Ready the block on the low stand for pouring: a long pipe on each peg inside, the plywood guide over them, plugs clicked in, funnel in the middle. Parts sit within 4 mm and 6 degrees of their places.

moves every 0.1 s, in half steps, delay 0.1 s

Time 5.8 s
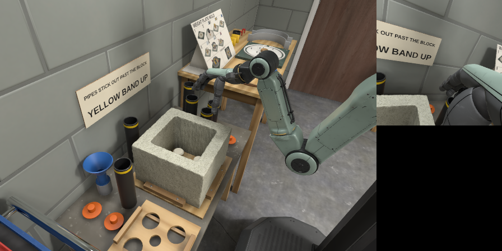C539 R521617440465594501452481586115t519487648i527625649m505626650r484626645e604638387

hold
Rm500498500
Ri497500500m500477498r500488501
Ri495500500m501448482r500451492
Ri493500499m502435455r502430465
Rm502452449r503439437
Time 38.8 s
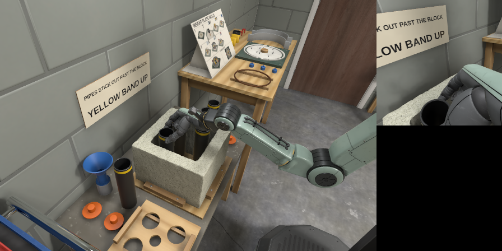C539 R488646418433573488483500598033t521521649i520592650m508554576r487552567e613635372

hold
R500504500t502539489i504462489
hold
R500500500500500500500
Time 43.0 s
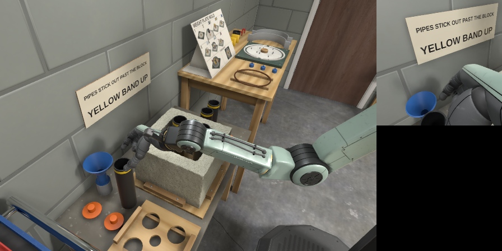C539 R455642382435573480470500595050t519509649i519603650m508553589r487549580e589622362

R492534496
R495526498
R496514499
hold
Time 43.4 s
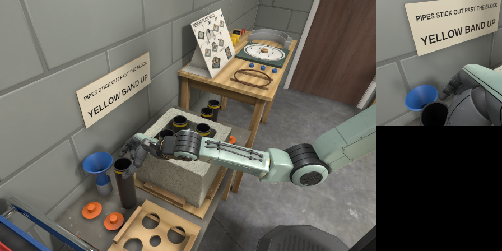C539 R454649382435573480470500595050t519509649i519603650m508553589r487549580e588621362

hold
Rt500503500i500498500
Rt500506500i500495500
Rt500510500i500492500
Rt500511500i500490500
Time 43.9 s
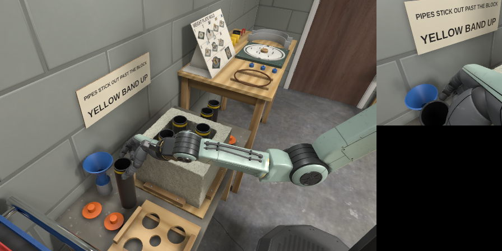C539 R454649382435573480470500595045t519512649i519600650m508553589r487549580e588621362

Rt500511500i500489500
Rt500499500i500497500
Rt501511498i502487498m500500498r500500498
Rt502526495i504474495m500500496r500500496
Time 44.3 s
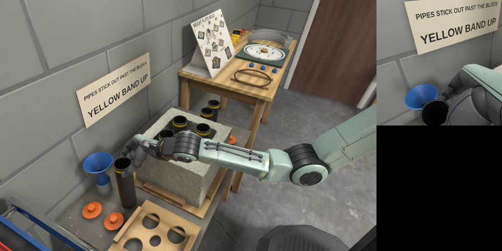C539 R454649382435573480470500595035t519518648i520593650m508553588r487549579e588621362

R500496500t503538491i505465491
R500476500m500500496r500500496
R500450500t504539490i505462490m500500496r500500497
R503422501i505462489m500500496r500500497
